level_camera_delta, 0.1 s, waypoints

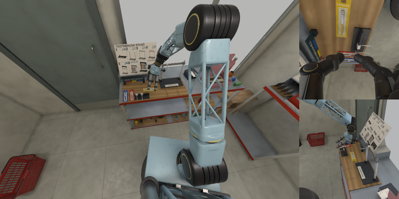R -6 666 687, -39 92 -8, 18 -1 -98, 21, tips 0 -23 176, 30 124 157, 0 21 178, -30 120 162. Base. Camera 843, 0 82 57, 100 0 0

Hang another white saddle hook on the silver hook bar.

R443565453497500496499t500499500i500500500m500500500r500505495 B500500500
